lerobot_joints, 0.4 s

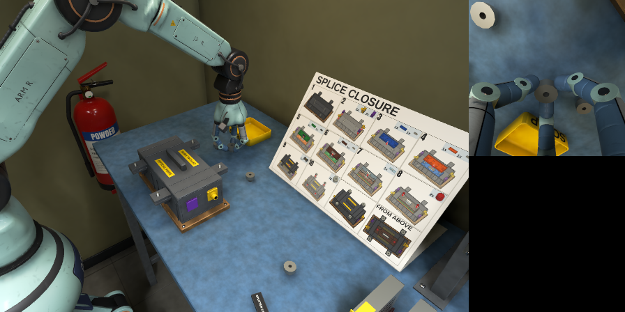R joints -2 33 87 0 52 -101, 539 16 62, -1 0 -100, -22 98 0, 20, tips 0 -18 146, 15 9 146, -16 9 146. Torso joints 259. Base. Camera 121 -600 581, 46 66 -60, 81 -59 -2
{"j1.pos": -1.6, "j2.pos": 32.9, "j3.pos": 86.7, "j4.pos": -0.2, "j5.pos": 52.4, "j6.pos": -100.8, "grip.pos": 14, "thumb_x.pos": 0.0, "thumb_y.pos": -18.0, "thumb_z.pos": 146.3, "index_x.pos": 15.5, "index_y.pos": 8.7, "index_z.pos": 146.3, "middle_x.pos": -16.2, "middle_y.pos": 8.8, "middle_z.pos": 146.5, "t1.pos": 259.0, "forward.pos": 0.0, "left.pos": 0.0, "turn_left.pos": 0.0}

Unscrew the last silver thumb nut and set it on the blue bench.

{"j1.pos": -1.5, "j2.pos": 36.7, "j3.pos": 87.2, "j4.pos": -0.3, "j5.pos": 47.3, "j6.pos": -91.7, "grip.pos": 3, "thumb_x.pos": 0.0, "thumb_y.pos": -10.8, "thumb_z.pos": 143.3, "index_x.pos": 6.6, "index_y.pos": 2.9, "index_z.pos": 142.1, "middle_x.pos": -7.5, "middle_y.pos": 3.7, "middle_z.pos": 142.4, "t1.pos": 259.1, "forward.pos": -0.1, "left.pos": -0.1, "turn_left.pos": 0.0}
